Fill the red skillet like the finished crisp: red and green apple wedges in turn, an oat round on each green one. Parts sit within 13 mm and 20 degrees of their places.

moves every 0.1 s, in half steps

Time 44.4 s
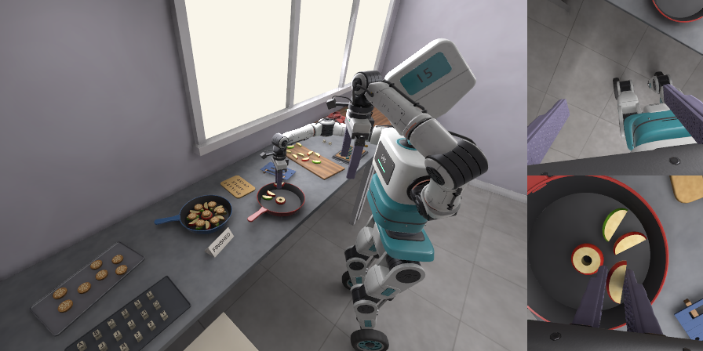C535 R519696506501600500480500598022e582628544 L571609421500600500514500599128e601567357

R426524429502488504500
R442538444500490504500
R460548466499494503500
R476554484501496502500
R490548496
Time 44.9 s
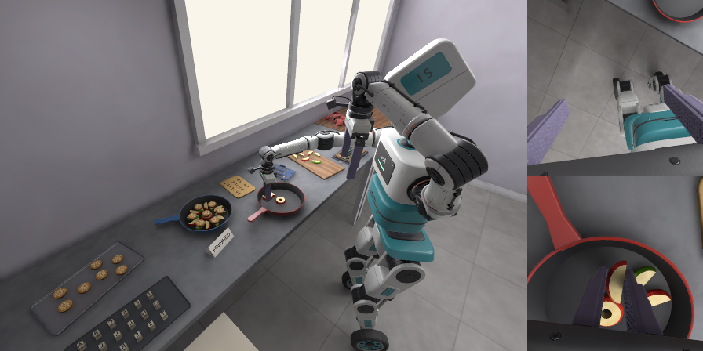C535 R505706491501600500471500596022e576633515 L571609421500600500514500599128e601567357

R496534500
R496522502
R498516501501500502505
hold
hold
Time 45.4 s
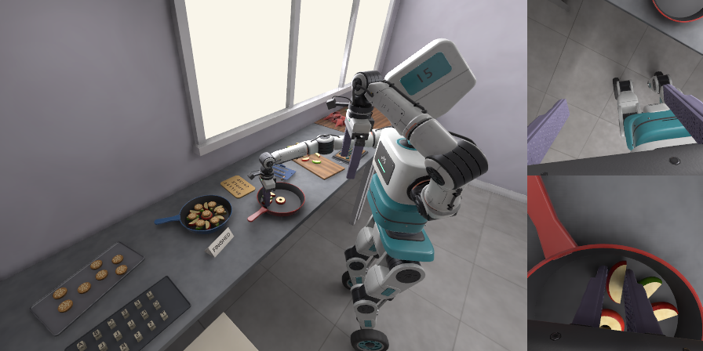C535 R505712491500600501471499596022e576636513 L571609421500600500514500599128e601567357

hold
R500500500
hold
hold
R500486500
R501468502
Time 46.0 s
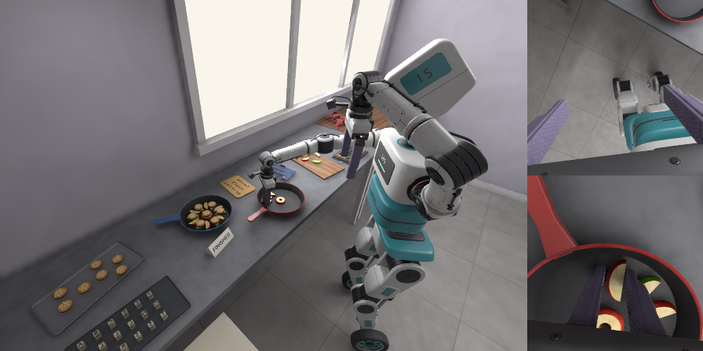C535 R505710491500600501471499596027e576635514 L571609421500600500514500599128e601567357

R508448510500502500500
R518436518499502498510
R536442541497504499500
R554458562498506501500
R571476583500508500500
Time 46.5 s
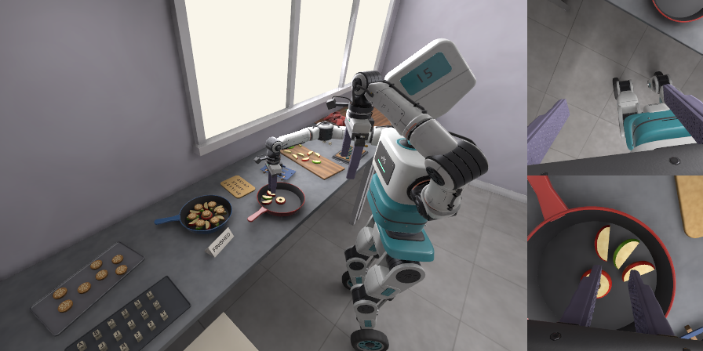C535 R514696503499600500475499597037e579628535 L571609421500600500514500599128e601567357

R582490594499510498500
R588498598498514496500
R588502600498516496500
R586502601501516497500
R586502601501518497500
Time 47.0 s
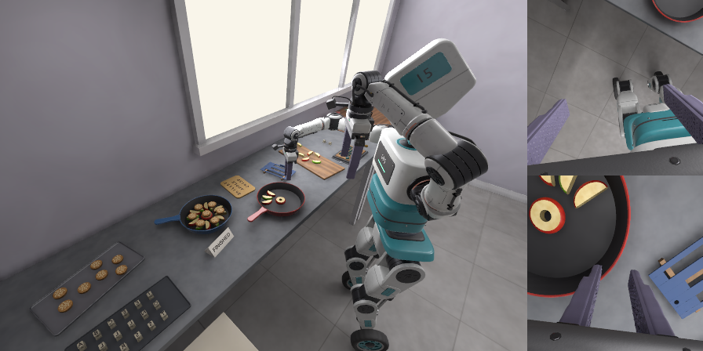C535 R537695530499600501489499599037e599628568 L571609421500600500514500599128e601567357

R588502600499518498500
R588502600499518498500
R586502601501518497500
R586502601501518497500
R586502601499518498500
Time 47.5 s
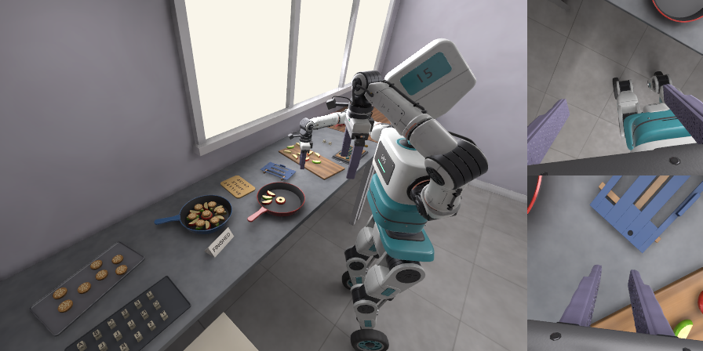C535 R561695559499600501506499600037e628628586 L571609421500600500514500599128e601567357

R586500599499516498500
R586500599499514498500
R583502598501512497500
R575506588501508497500
R563508574502506499500
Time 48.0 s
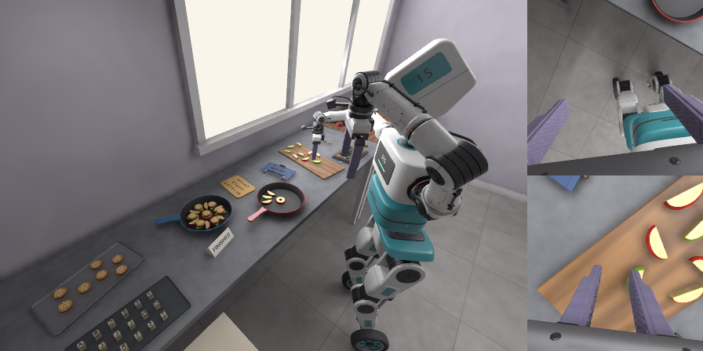C535 R584696585500600500517500598037e657626590 L571609421500600500514500599128e601567357

R545512553502506499500
R526514533
R510510515
R503504503
hold
